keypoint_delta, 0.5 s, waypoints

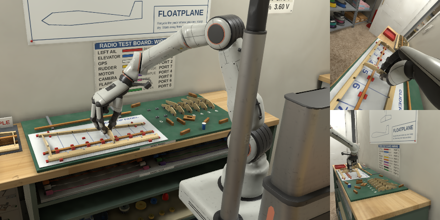R -210 611 1211, -8 100 -5, -88 -9 -47, 0, tips 21 55 176, 34 76 178, 9 76 178, -14 59 83, -31 58 76. Camera 669, 2 40 92, 100 -4 0

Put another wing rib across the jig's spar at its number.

R501511499503500503495500499t501505499i500498499m500498499r500500500l501500500
